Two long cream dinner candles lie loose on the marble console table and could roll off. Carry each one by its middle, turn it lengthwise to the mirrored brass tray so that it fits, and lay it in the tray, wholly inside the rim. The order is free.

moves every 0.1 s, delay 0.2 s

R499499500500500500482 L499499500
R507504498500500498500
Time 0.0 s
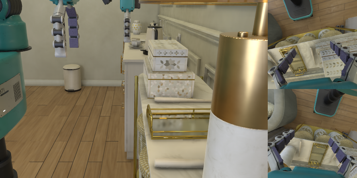C519 R465528392500600500499500600116e376413404 L497533489500600500499500600116e408418491

R520511496500500495468
R535521493500500491500
R547528490501500488482
R553533489501500486500
R556536488501500485479 L499498500
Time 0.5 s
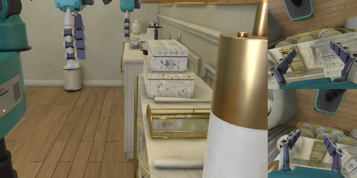C519 R475534390507600500499500600073e386413402 L497533489500600500499500600116e408418491

R556536487500500484500
R556536487500500484483
R555536487500500484500
R556536487501500484500
R556536486501500484500
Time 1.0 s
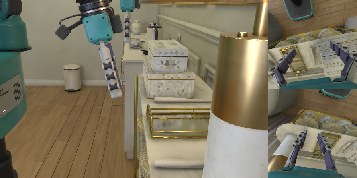C519 R497549384528596500499500600039e411418397 L497533489500600500499500600116e408418491

R556535486501500484500
R555534486500500485500
R554533487500500486500
R550529488500500488500
R543524490
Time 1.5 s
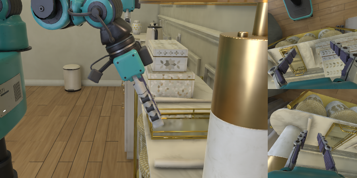C519 R520564378547588501498500600039e434432390 L497533489500600500499500600116e408418491

R530516492
R516508496
hold
hold
hold
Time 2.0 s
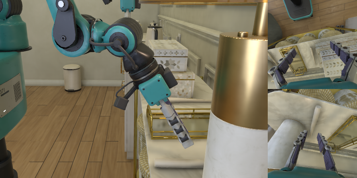C519 R532571374553585501498500600039e443441387 L497533489500600500499500600116e408418491

hold
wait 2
R499497501
R499496501
hold
hold
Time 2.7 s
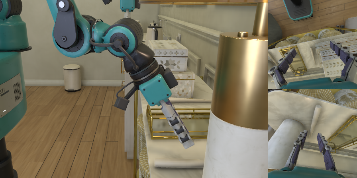C519 R532571374553585501498500600039e443440388 L497533489500600500499500600116e408418491

hold
R500500500
R506508500
R514517501500501500500
R521527501
R523531501
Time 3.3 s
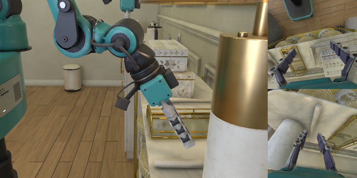C519 R534573374553585501499500600039e445442387 L497533489500600500499500600116e408418491

R520530501
R516525501
R512519501
R508514501
R505508500
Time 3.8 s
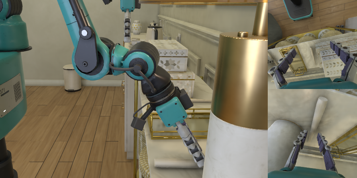C519 R542585374553585500499500600039e454454387 L497533489500600500499500600116e408418491

hold
hold
R499498500500500499474
hold
hold
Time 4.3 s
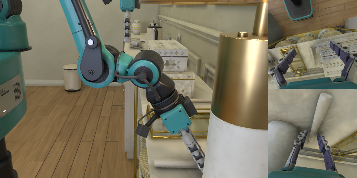C519 R544587374553585500499500600039e455456386 L497533489500600500499500600116e408418491

hold
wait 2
R498497501
R495490503
R490481506
R484469510
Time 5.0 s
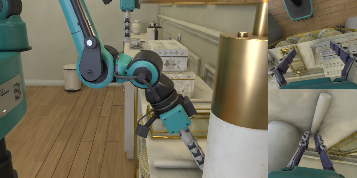C519 R543587374553585500499500600017e455456386 L497533489500600500499500600116e408418491

R480461513
R479459513
R480462512
R486474508
hold
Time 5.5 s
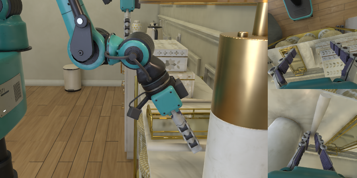C519 R537575379553585500499500600017e446443390 L497533489500600500499500600116e408418491

hold
hold
hold
hold
R503500515
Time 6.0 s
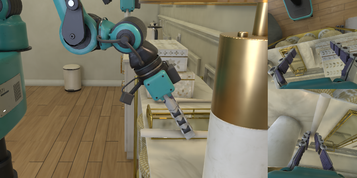C519 R535570380553585500499500600017e444440391 L497533489500600500499500600116e408418491

R509502530
R519503546500499500500
R527503554
R533502558
R535502559500499500500
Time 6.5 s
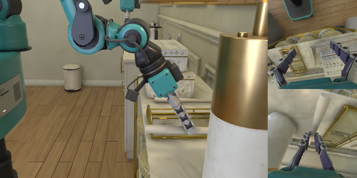C519 R540571391553585501499500600017e447443397 L497533489500600500499500600116e408418491

R532505560500498500500
R528510559
R519516553
R511521543
R503523529
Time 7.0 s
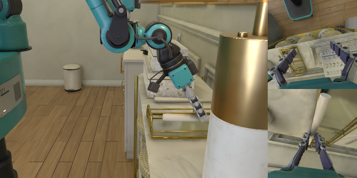C519 R554575414553585501497500600017e453450408 L497533489500600500499500600116e408418491

R500522517
R499519508
R499515503500500500515
hold
R498504500
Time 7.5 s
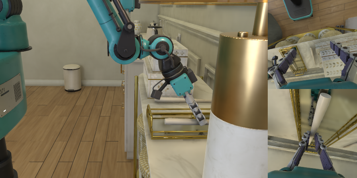C519 R555584422553585501497500600017e457458413 L497533489500600500499500600116e407418491

hold
hold
hold
hold
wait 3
R499498499
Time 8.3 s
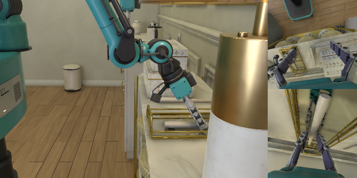C519 R555586422553585501497500600032e458459413 L497533489500600500499500600116e408418491

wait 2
R499486499 L510503490500500500479
R497474497500500500507 L523509481501500500460
R488462488 L537517471501500500460
R476458478501500500538 L545524468502500500460
R465458468 L550530472502500500473
R459459462 L553533478502501499468
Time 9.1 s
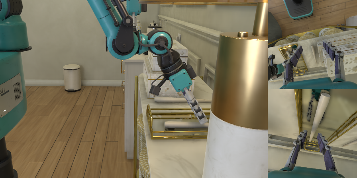C519 R552576419553585501497500600051e453450411 L507538482499600501499499600064e418422488

R456463459 L555536487502501499500
R457466458 L556537494502500499491
R461471462 L557537501
R468475468 L557536505501500499500
R478483479 L557534509
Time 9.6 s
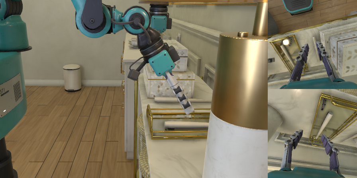C519 R535562404553585502497499600070e438434403 L529552475499600504499496600029e440437484

L554533511
R495496497499500500500 L546530511
L536526510
L522517507
hold
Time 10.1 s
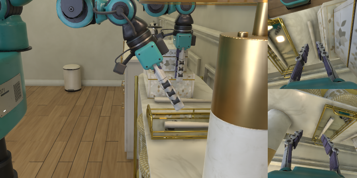C519 R530558399553585502497500600070e433430401 L550566478499600505499495600029e456457484

hold
R499498500
hold
hold
hold
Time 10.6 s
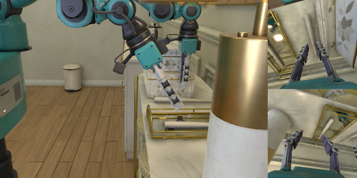C519 R530558399553585502497500600070e433430401 L553569479500600505499495600029e458461485

hold
L498496500
hold
hold
hold
hold
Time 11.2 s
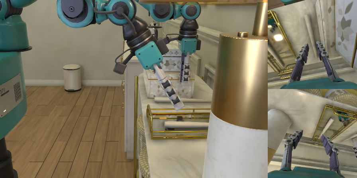C519 R530558399553585502497500600070e433430401 L552568479500600505499495600029e458460485

L500510501501500500500
L501522501
L501533502
L501537502
L500534502
L499528502
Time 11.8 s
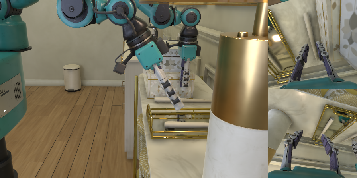C519 R530558399553585502497500600070e433430401 L553577479500600506499494600029e460466484

L499521501
L499515501
L499509501
hold
hold
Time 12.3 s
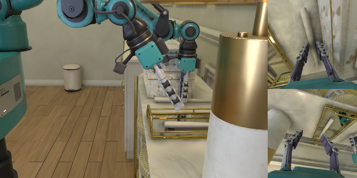C519 R530558399553585502497500600070e433430401 L553587480500600506499494600029e463472484

L499499500500500500484
hold
hold
hold
hold
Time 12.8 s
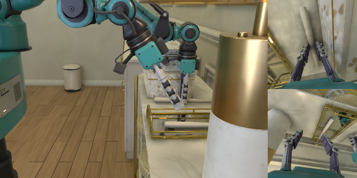C519 R530558399553585502497500600070e433430401 L553587480500600506499494600018e463473484

hold
L499497500
L499490497
L500481494
L500469490
L500461487
L500459486
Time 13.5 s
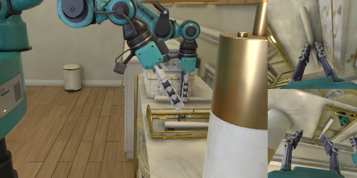C519 R530558399553585502497500600070e433430401 L553583478500600506499494600017e462470484

L500462487
L500474492
L500485496
hold
hold
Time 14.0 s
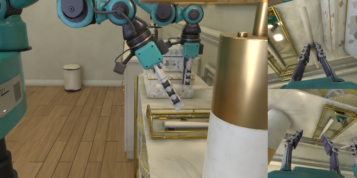C519 R530558399553585502497500600070e433430401 L554570474500600506499494600017e459463482

hold
L501499484499500500500
L503501467
L506503448498499500500
L507504437498499499500
L508507432497499499500
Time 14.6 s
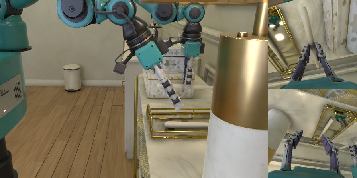C519 R530558399553585502497500600070e433430401 L554570468500600505499495600017e459465478

L508511433497499499500
L506518441497499499500
L503524452497499499500
L500526467
L499524481498499500500
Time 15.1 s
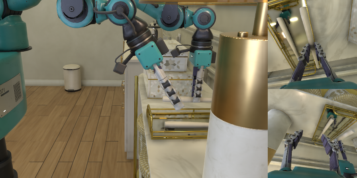C519 R530558399553585502497500600070e433430401 L557575442500600502498498600017e461477468

L498520491
L498515497
L498509500
hold
L499500501
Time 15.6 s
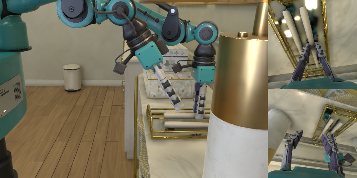C519 R530558399553585502497500600070e433430401 L557585435500600500497500600017e462484465

hold
hold
hold
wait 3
L499499501500500500515
hold
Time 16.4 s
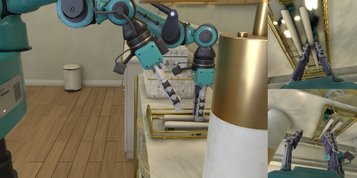C519 R530558399553585502497500600070e433430401 L557586435500600500497500600017e462485465

hold
hold
L499492501
L499482501
L497469505500500499524
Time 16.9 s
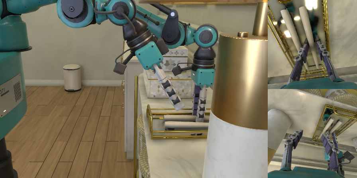C519 R530558399553585502497500600070e433430401 L557586435500600500497500600032e462485465

L492457513
L487450521500500500526
L484447528
L484450529
L485457526
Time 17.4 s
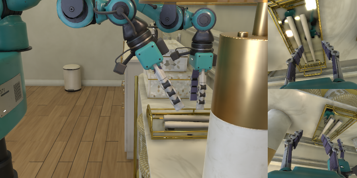C519 R530558399553585502497500600070e433430401 L554570440500600500497500600070e459469468

L488468520500500500500
L492481512
hold
hold
hold
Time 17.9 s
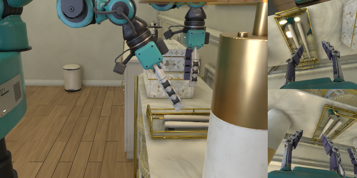C519 R530558399553585502497500600070e433430401 L550558448500600500497500600070e454458473

hold
hold
hold
hold
hold
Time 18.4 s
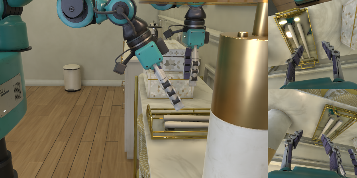C519 R530558399553585502497500600070e433430401 L550558448500600500497500600070e454458473

hold
hold
hold
hold
hold
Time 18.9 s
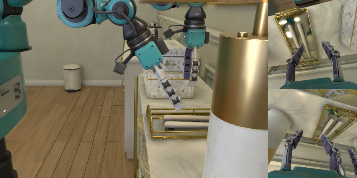C519 R530558399553585502497500600070e433430401 L550558448500600500497500600070e454458473

done
